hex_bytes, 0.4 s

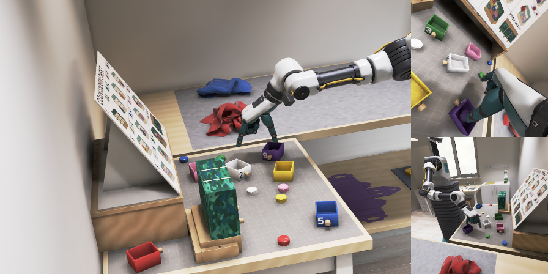R 70 709 1578, 0 99 14, -100 0 -2, 63, tips 15 -6 125, 15 101 125, 6 44 74, -10 40 66, -21 39 60. Base. Camera 772, -5 40 92, 99 11 0

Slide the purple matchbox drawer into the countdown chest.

83276B7B38576299AE69D80183A8058027E87F781080080080180F8008028007F8800800800
